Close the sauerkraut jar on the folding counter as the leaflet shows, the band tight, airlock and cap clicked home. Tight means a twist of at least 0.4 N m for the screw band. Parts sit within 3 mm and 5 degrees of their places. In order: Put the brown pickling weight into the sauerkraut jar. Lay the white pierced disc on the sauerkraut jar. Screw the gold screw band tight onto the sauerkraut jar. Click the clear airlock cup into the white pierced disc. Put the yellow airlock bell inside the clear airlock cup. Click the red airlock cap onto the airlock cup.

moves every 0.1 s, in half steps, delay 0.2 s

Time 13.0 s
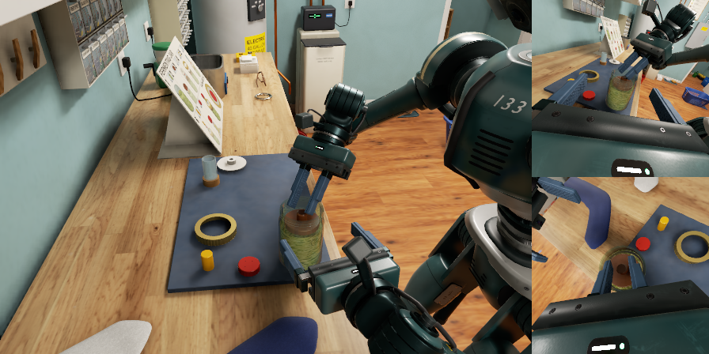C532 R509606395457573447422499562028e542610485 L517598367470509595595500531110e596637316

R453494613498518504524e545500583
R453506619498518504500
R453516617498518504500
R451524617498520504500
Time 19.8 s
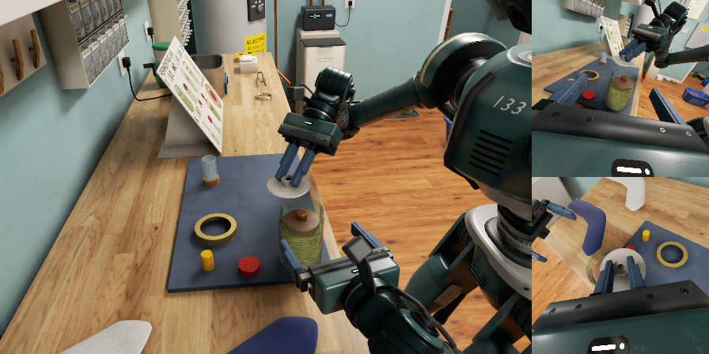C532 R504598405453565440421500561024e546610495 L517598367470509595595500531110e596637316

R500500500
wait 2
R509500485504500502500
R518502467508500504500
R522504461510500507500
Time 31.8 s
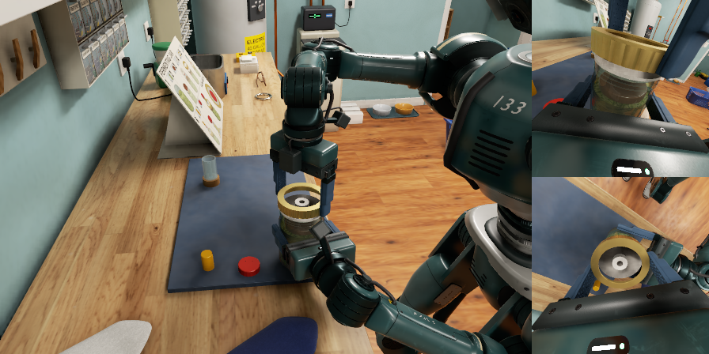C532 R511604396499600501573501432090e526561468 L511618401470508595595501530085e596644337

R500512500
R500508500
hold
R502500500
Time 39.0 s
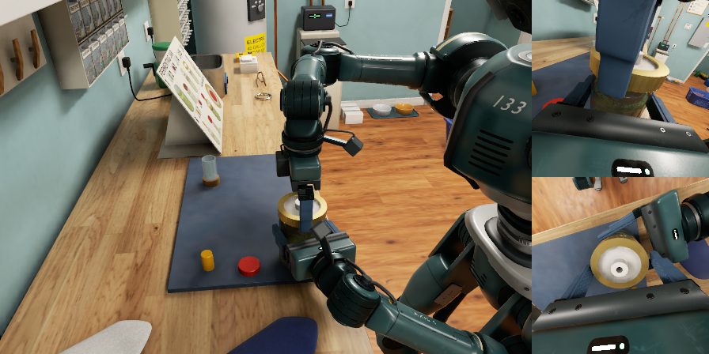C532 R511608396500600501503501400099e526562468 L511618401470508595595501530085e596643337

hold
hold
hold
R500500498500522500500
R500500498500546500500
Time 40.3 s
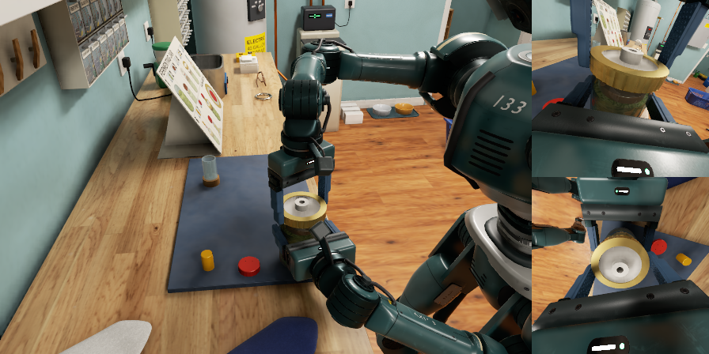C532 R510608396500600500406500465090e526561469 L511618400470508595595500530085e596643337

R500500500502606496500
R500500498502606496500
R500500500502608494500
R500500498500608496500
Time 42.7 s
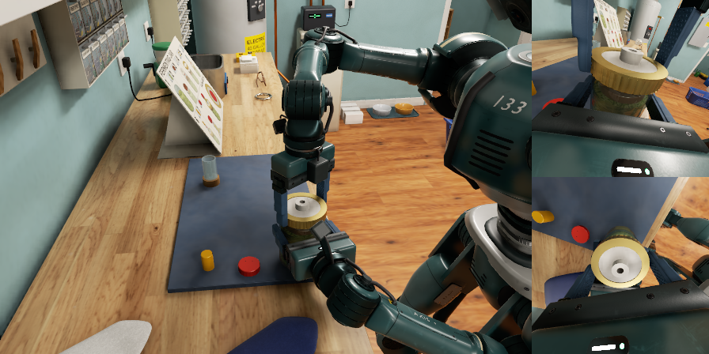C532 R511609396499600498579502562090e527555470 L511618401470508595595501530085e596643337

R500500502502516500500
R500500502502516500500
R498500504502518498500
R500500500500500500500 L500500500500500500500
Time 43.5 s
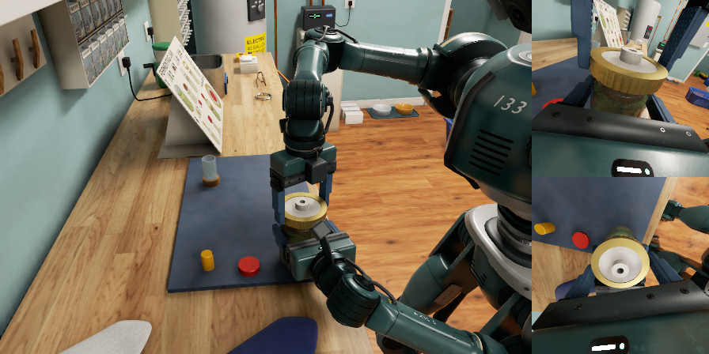C532 R511609396498600499586502552090e527555470 L512618401470508595595501530085e596643337

R500500500500498500517 L500500500500502500517
hold
hold
hold
hold
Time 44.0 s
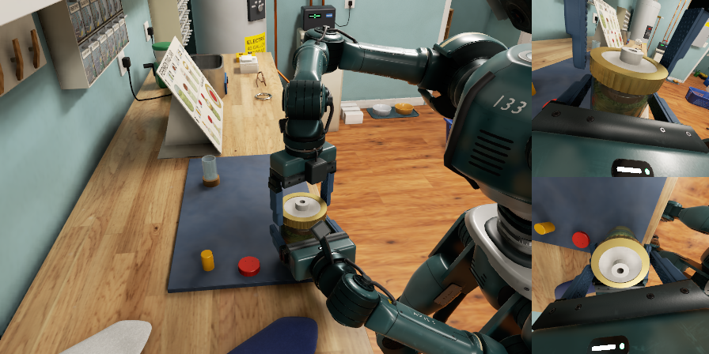C532 R511609396498600499585502552103e527555470 L512618401471508595596501529100e596643337

R500488500 L505498490
R500470500 L510494473
R496458504498496502500 L515488455
R491456511498492504460 L517486445
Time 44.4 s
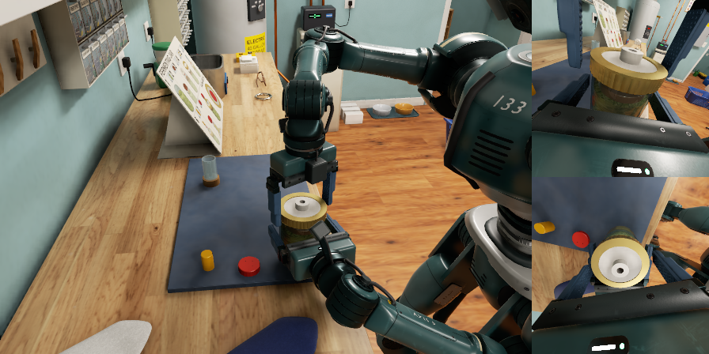C532 R511608396499600499585502552107e527555470 L512618400471508595596501529102e596643336

R478466529495482510460 L518486441
R467482544491472513460 L518486439
R454494559487460519468 L514484441e512494473
R443498573486452525500 L508482442498498498460e504492474
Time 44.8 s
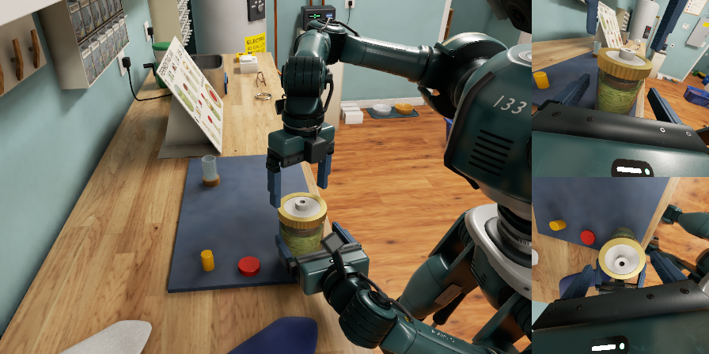C532 R509599398495600496581506558095e528551473 L515615389471508595596501529102e600642329

R437502584490448533500 L483468451490494495460
R434506590492444538500 L450450461481490491460
R432512592494444540500 L423440477473488488460
R430516592497444542500 L406438494469486486500e374442466
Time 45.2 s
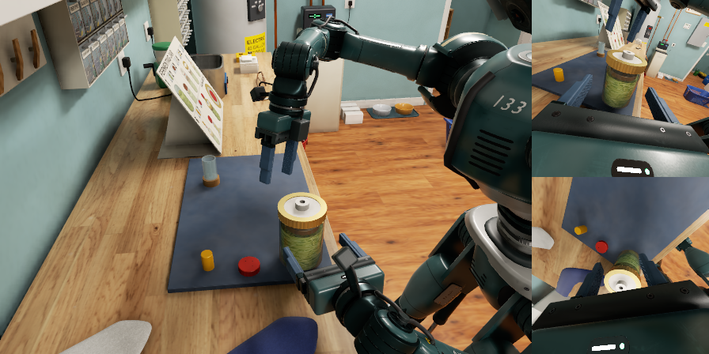C532 R496599416478596483550526582063e535556498 L515610376469514594595500532085e595638320

R430518592501446546500 L399454514469484486500e372438490
R430522592505448548500 L394478532469482484500e383438511
R430526594509452549500 L395512542471484486500e404448526
R430528594513454551500 L401542546475486488500e427462540
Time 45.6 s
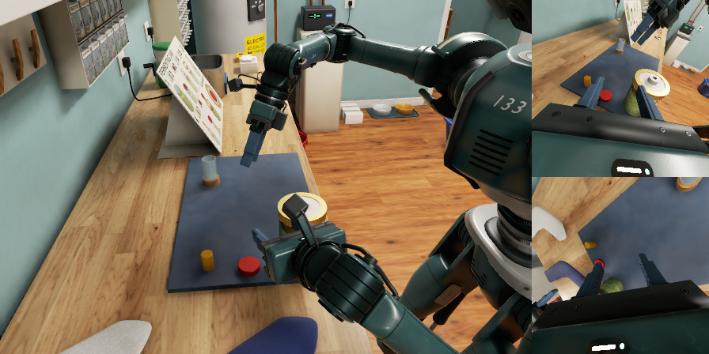C532 R483602433461587471509535593063e544562513 L497599375463535586592499540054e574629315

R436528588515460551500 L415566545479488491500
R441526583515466549500 L429576542482490493500
R450522571516472541500 L450566533488494495500
R458518558514478535500 L469546520494496498500
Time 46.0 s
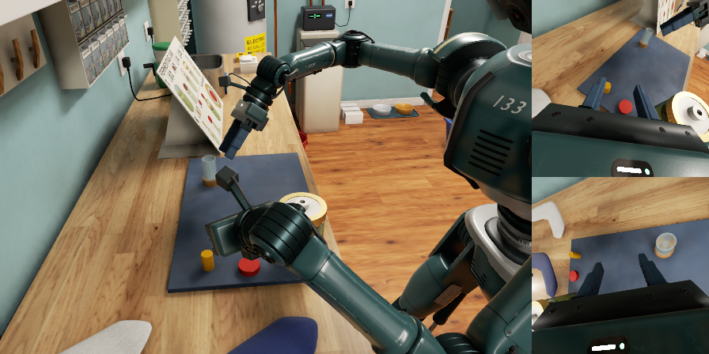C532 R468607453444573462467522592063e556569524 L477606384459554573587499550050e558620322

R469514540510484527500 L483528511496498500500
R482510527507490516500e506498504 L494518508
R489504513504496508500e504498502 L496510506
R494500508502498504500
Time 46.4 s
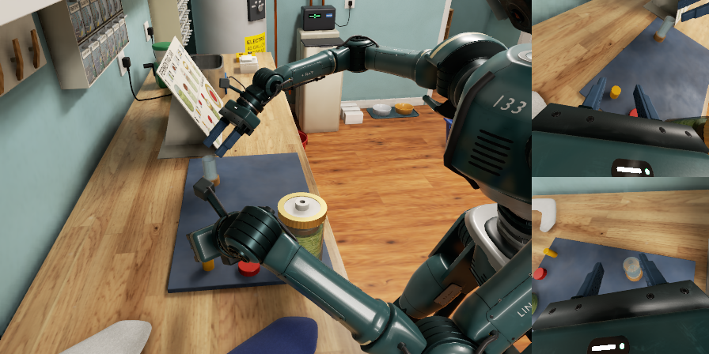C532 R460612466433562458449502586063e561573527 L469616389458559569585500553050e555619327

R498502504502498502500
hold
hold
hold
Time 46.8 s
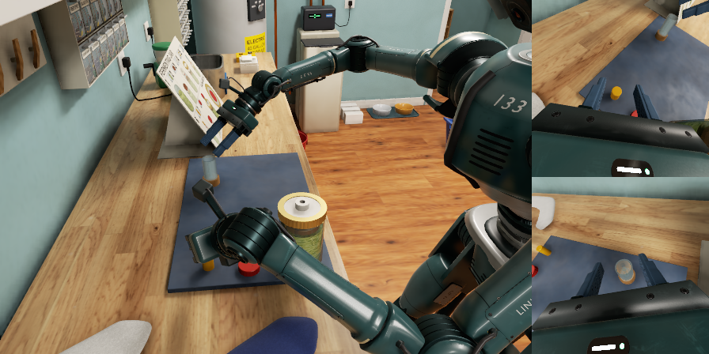C532 R458612468432560458446498584063e561573528 L468617390457559568585500553050e555619328

hold
R494522496
R488542493
R486556493498500498500
R488554495498502498500
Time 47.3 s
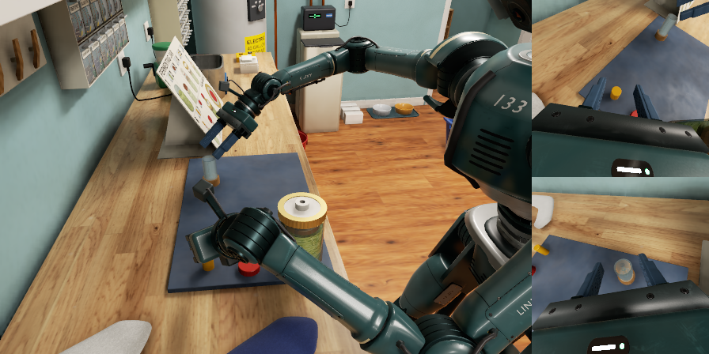C532 R457615468432560458446498584063e561574527 L468617390457559568585500553050e555619328

R492548496
R496538498
R498520500
hold
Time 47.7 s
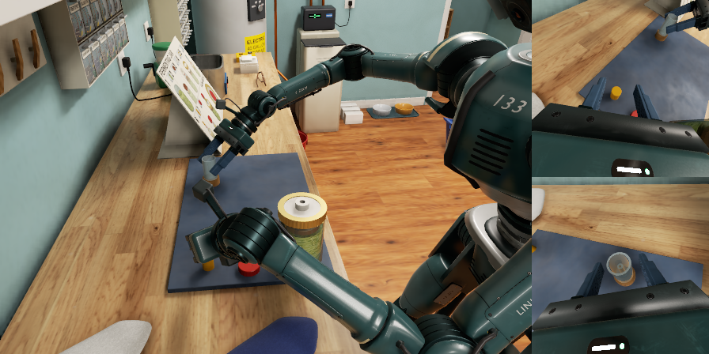C532 R455626467432560458447499585063e558578525 L468617390457559568585500553050e555619328

hold
R500500500500500500470
hold
hold
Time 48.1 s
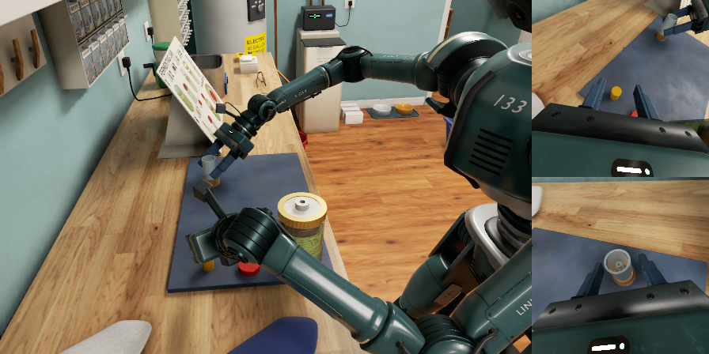C532 R455628467432560458447499585062e557579524 L468617390457559568585500553050e555619328

hold
hold
R500500500500500500496
hold
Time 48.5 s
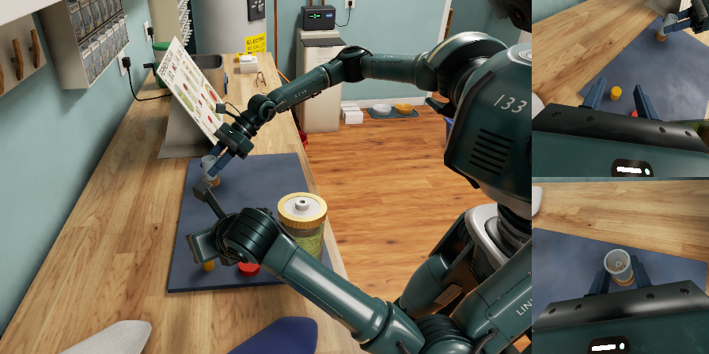C532 R455628467432560458447499585035e557579524 L468617390457559568585500553050e555619328

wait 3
R500482500
R502464496
R511456483500498500500
R524460461500494500500e502482504
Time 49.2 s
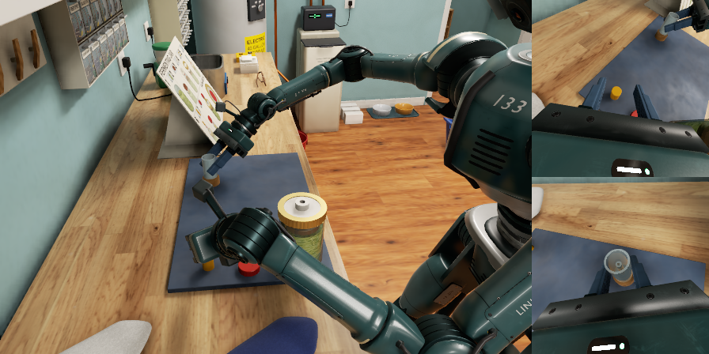C532 R455625467432560458447499585034e557579524 L468617390457559568585500553050e555619328

R538460440500490500500e498478502
R549460423500488500500
R555458415500488500500
R557458413500488498500
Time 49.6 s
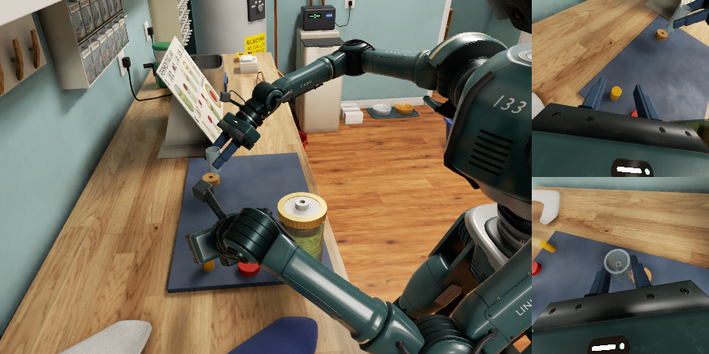C532 R461616457434560455443499582034e558575525 L468617390457559568585500553050e554619328

R555458413500488498500
R555458413500488500500
R555458415500488500500
R555458415500488500500e471484476
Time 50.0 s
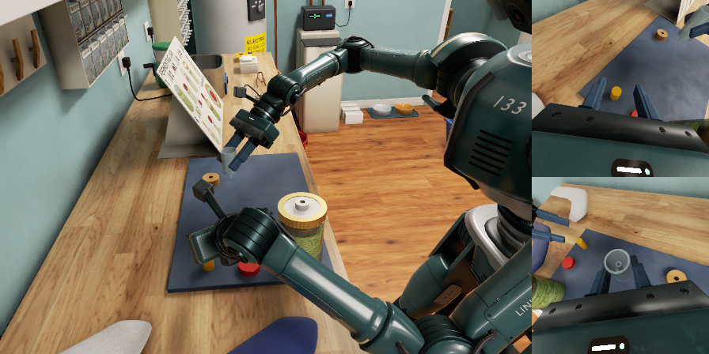C532 R472608439438560449436499577034e556573524 L468617390457559568585500553050e554619328

R555460413500486500500e468482472
R555460413500486500500e464480468
R555464413500488498500
R557466413500488498500
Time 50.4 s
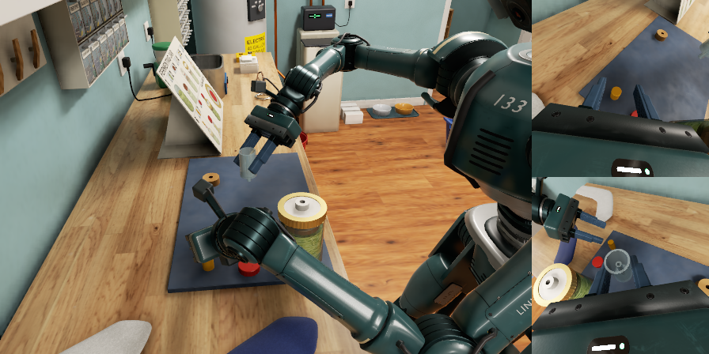C532 R486598418443560443428498570034e548569517 L468617390457559568585500553050e555619328

R557468415500488500500
R551472423500488500500
R538482442500490500500
R524490463
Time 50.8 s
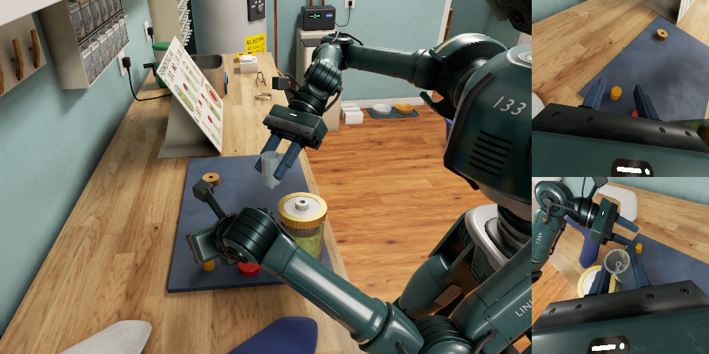C532 R496592402448560440424499564034e541567510 L468617390457559568585500553050e554619328

R513494479498496500500
R507496488
hold
R502500498
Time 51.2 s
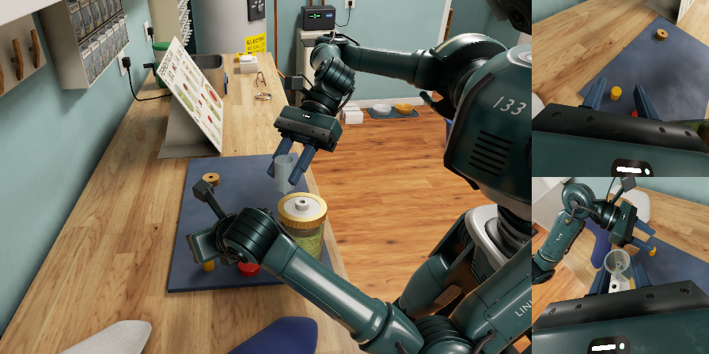C532 R501589394451560437421499561034e537565503 L468617390457559568585500553050e554619328

hold
hold
hold
R512502501e502492502
R524502499
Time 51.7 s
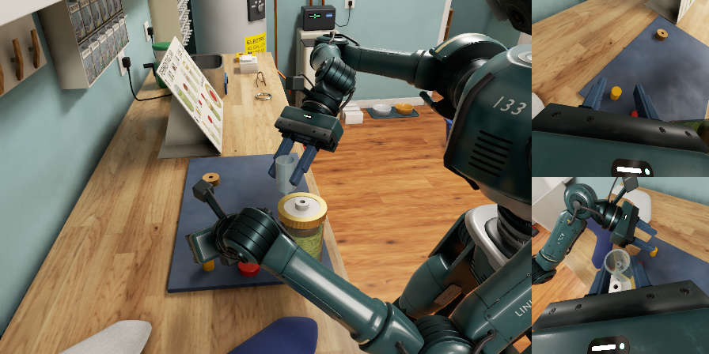C532 R501589394451560437421499561034e537565503 L468617390457559568585500553050e554619328

R530504500
R526506500
R520508499
R516508499
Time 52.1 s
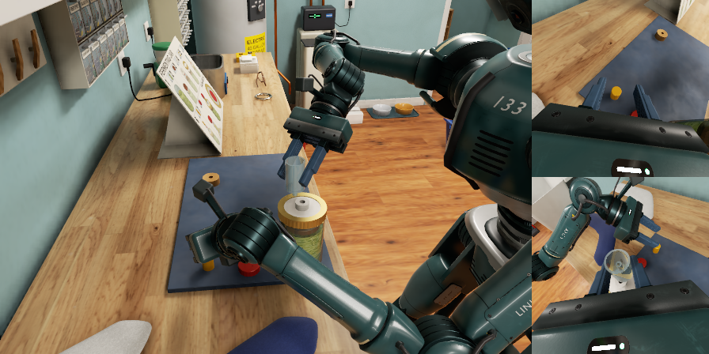C532 R506590394451560437421499561034e537565503 L468617390457559568585500553050e554619328

R510508499
R506508500502500500500
R504510500
R502512500
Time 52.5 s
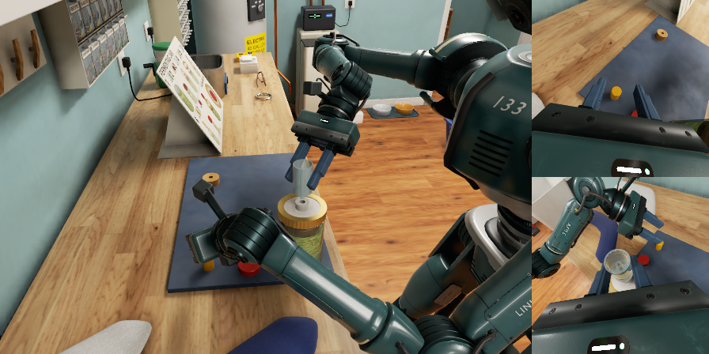C532 R509592394451560437421499561035e537566503 L468617390457559568585500553050e554619328

R500512500
R500512500
R500514500
R502516500
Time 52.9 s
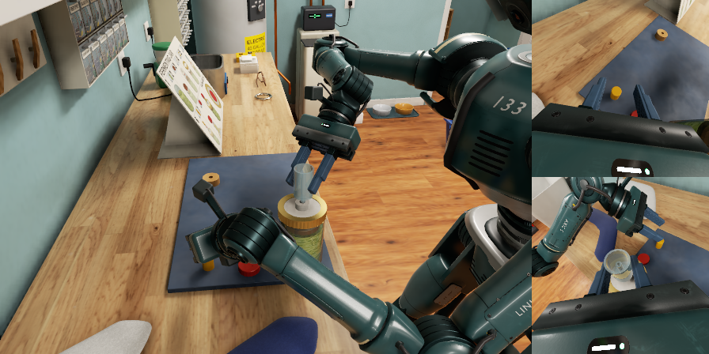C532 R509594394450560437421498561035e537567503 L468617390457559568585500553050e554619328

R502510500
R502508500
hold
hold
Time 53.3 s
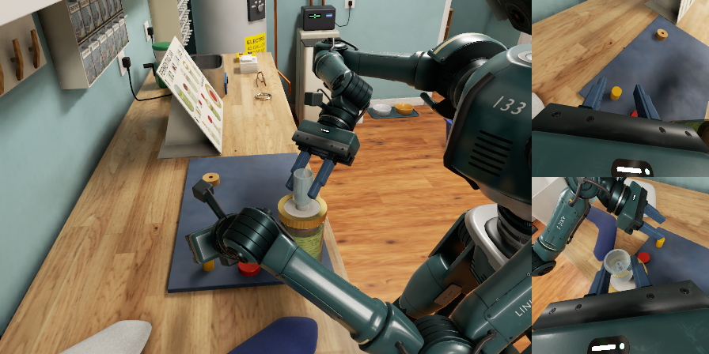C532 R509596394450560437421498561035e537569503 L468617390457559568585500553050e554619328

hold
R500500500500500500490
R500504500
R502508500
R502512500
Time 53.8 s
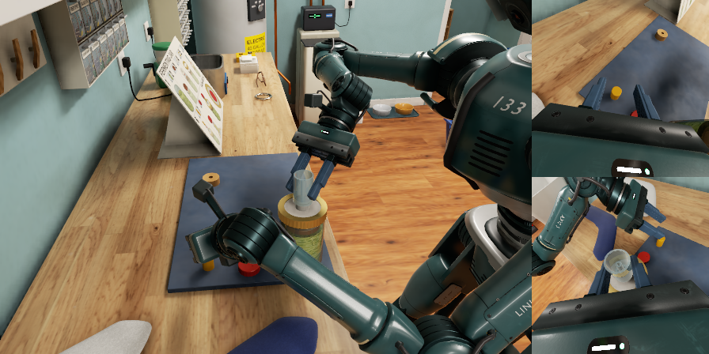C532 R509597394450560438421498561035e537569503 L468617390457559568585500553050e554619328

R502516500500500498500
R502522500
R502526500
R502532500
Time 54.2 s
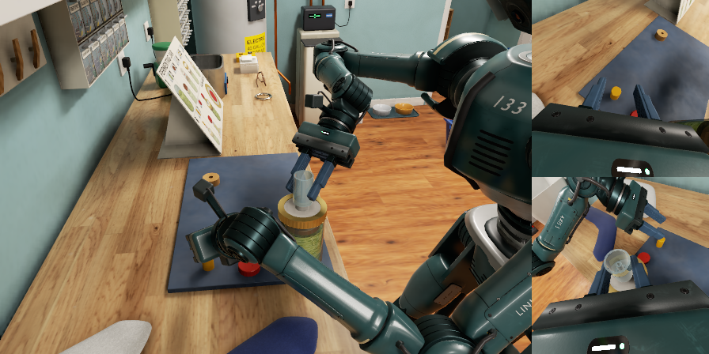C532 R509597394450559437421498561035e537570503 L468617390457559568585500553050e554619328

R502536500
R502540500
R502546500 L498502498500500498500
R504550500e498512496
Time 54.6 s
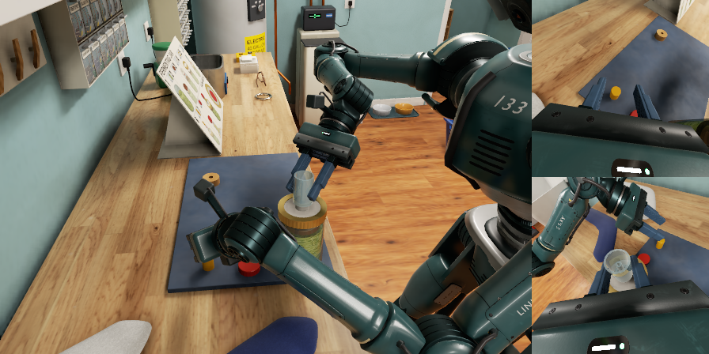C532 R509597394449557436421497561035e537571504 L469617390457559568585500553050e554619328

R498502500500500500500 L496502500500500500500
R498502500502500498500
R496502498
hold
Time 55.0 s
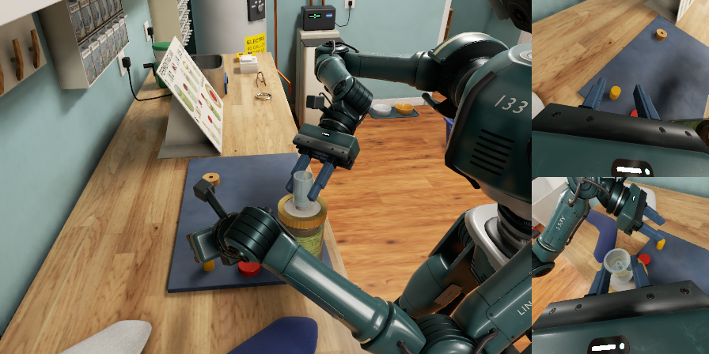C532 R509597394449556435421498561035e538571504 L468617390458559568585500553050e554619328

hold
hold
R498500500
R498498500
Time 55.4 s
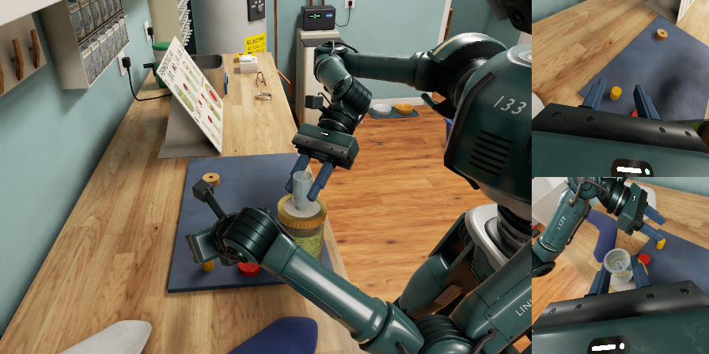C532 R509597393449557436421498561035e538571504 L468617390458559568585500553050e554619328

hold
hold
R500498500500500500518
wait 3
R504492506
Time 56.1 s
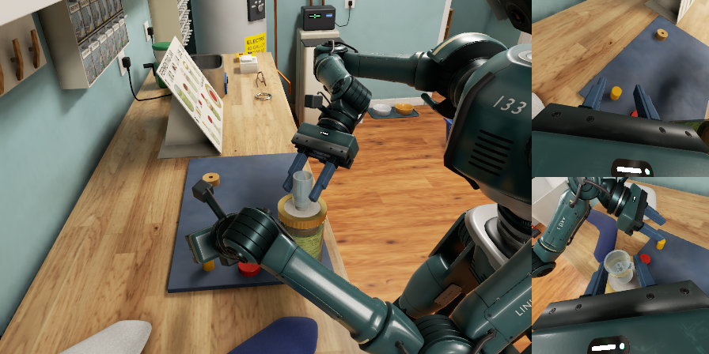C532 R508597393449557435421498561049e538571504 L468617390458559568585500553050e554619328

R511476515
R514462529
R513458545502500500500
R506466570504500498528
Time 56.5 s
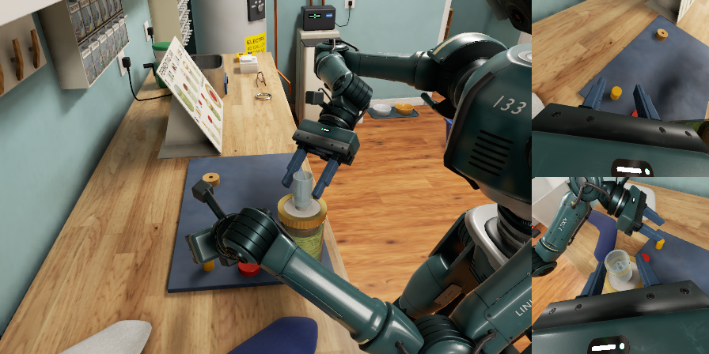C532 R509595395449557436421498561053e538569505 L468617390458559568585500553050e554619328

R498484598506498494500
R495500614504498492500
R495510616504498492500
R496512594504498494500
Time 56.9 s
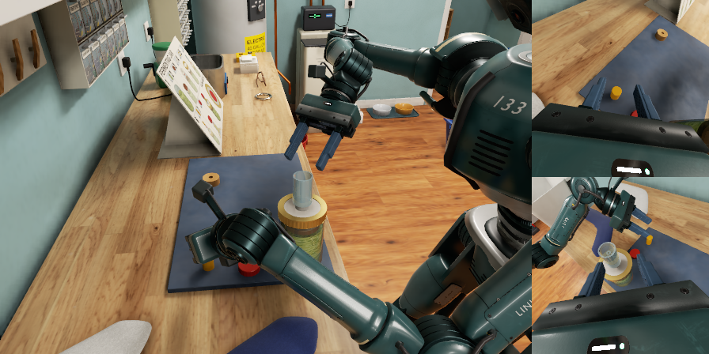C532 R511588409451560437420498561062e549565518 L468617390458559568585500553050e554619328

R496508562504498498500
R496504536
R497502520502500498500
R499502510
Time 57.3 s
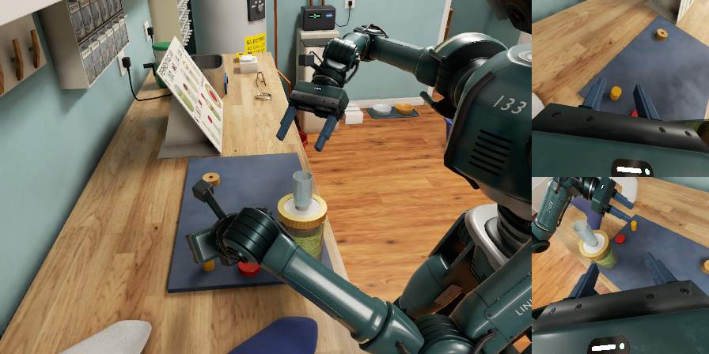C532 R510590430454563438420500559081e567566531 L468617390458559568585500553050e554619328

R500500504
R500500502
hold
hold
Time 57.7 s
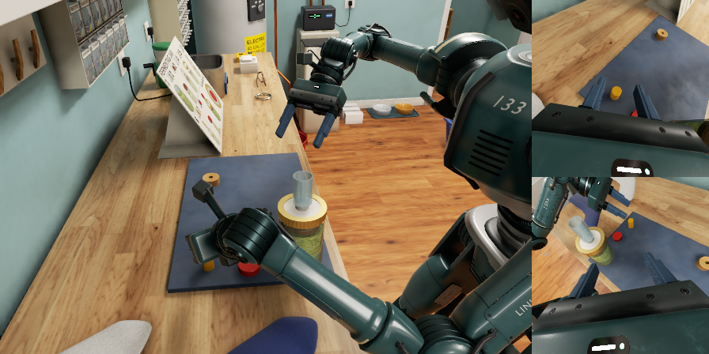C532 R510590432454564438419500559081e569567532 L468617390458559568585500553050e554619328

hold
L498516506
L493530512
L491540513498498500500
L491540511
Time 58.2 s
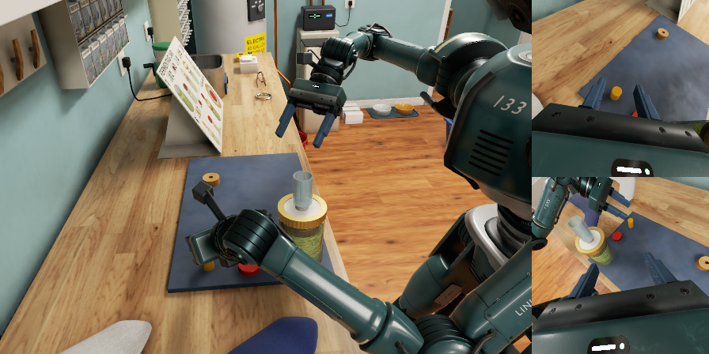C532 R510590433454564439420500559081e569567532 L468619390458559568585500553050e554619328

L496538508
L498530504
L498516502
L500506500
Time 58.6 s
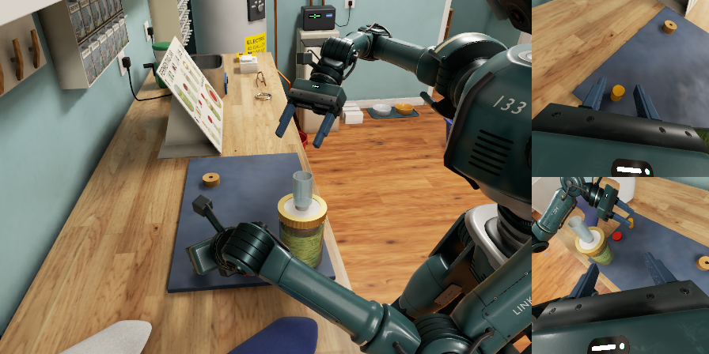C532 R510590433454564439420500559081e569567532 L466627393457560568585500553050e556621330

hold
L500500500500500500470
hold
hold
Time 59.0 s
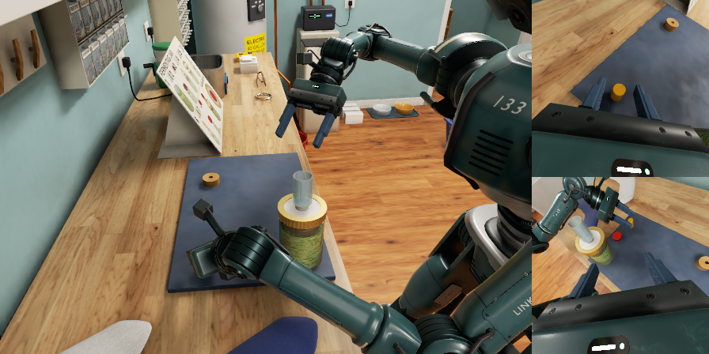C532 R510590433454564439420500559081e569567532 L466628393457560568585501553049e556622330

hold
hold
L500500500500500500495
hold
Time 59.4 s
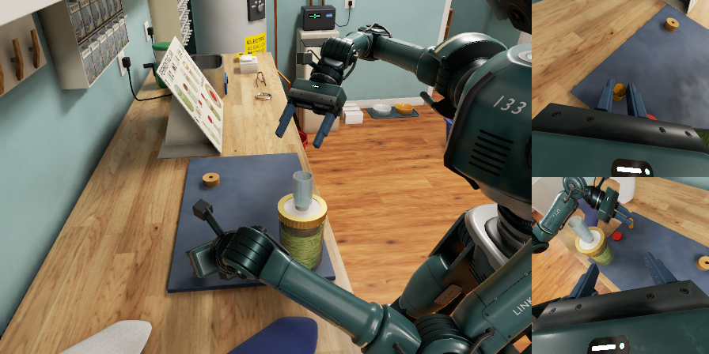C532 R510590433454564439420500559081e569567532 L466628393457560568585501553022e556622330

hold
L502480500
L504458500
L518434503e490488495
L534420506e492490494
L548410507e493490490
